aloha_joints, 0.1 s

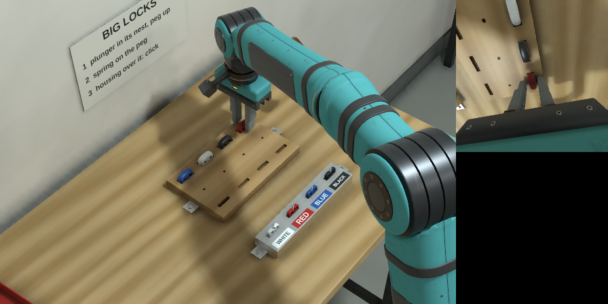R joints 1 17 91 0 72 65, 815 -15 42, 0 0 -100, 92 40 0, 24. Camera -210 479 1141, 63 -28 -72, -43 -90 -3
[0.019, 0.295, 1.589, 0.000, 1.257, 1.137, 0.22]

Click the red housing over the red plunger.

[0.021, 0.297, 1.599, 0.001, 1.243, 1.136, 0.22]
